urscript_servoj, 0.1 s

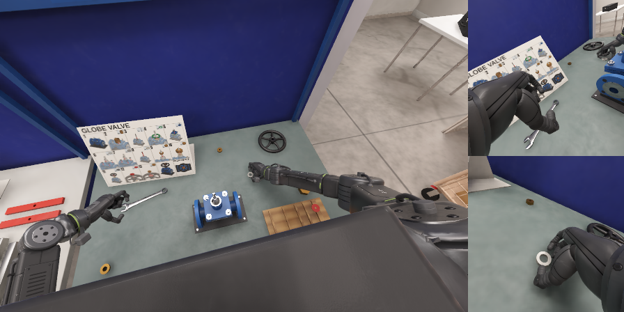R joints 26 36 -74 65 -2 -10 92, 472 -183 2, 1 38 -93, 100 -1 1, 22, tips 13 16 90, 13 63 91, 5 37 62, -8 34 56, -18 33 50. L joints -26 30 20 112 75 -62 -29, 359 304 202, 0 -40 -92, -93 33 -14, 24, tips 14 -14 91, 13 -65 91, 6 -36 62, -8 -34 55, -18 -33 50. Torso joints 941. Base. Head -13 58. Camera 120 -15 796, 51 -12 -85, -23 -97 0
servoj([0.4528, 0.6278, -1.2875, 1.1291, -0.0275, -0.1688, 1.6030]) # right
rq_move(187) # right
set_thumb([0.013, 0.016, 0.090]) # right
set_index([0.013, 0.063, 0.091]) # right
set_middle([0.005, 0.037, 0.062]) # right
set_ring([-0.008, 0.034, 0.056]) # right
set_little([-0.018, 0.033, 0.050]) # right
servoj([-0.4468, 0.5196, 0.3550, 1.9491, 1.3093, -1.0793, -0.5002]) # left
rq_move(180) # left
set_thumb([0.014, -0.014, 0.091]) # left
set_index([0.013, -0.065, 0.091]) # left
set_middle([0.006, -0.036, 0.062]) # left
set_ring([-0.008, -0.034, 0.055]) # left
set_little([-0.018, -0.033, 0.050]) # left
set_torso([0.941])
set_base([0.000, 0.000, 0.0000])
set_head([-0.2309, 1.0136])

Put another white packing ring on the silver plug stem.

servoj([0.4425, 0.6176, -1.2719, 1.1190, -0.0435, -0.1717, 1.5969]) # right
rq_move(186) # right
set_thumb([0.014, 0.016, 0.090]) # right
set_index([0.013, 0.063, 0.092]) # right
set_little([-0.017, 0.033, 0.050]) # right
set_middle([0.006, -0.036, 0.061]) # left
set_ring([-0.008, -0.034, 0.056]) # left
set_base([0.000, 0.000, 0.0001])
set_head([-0.2297, 1.0129])
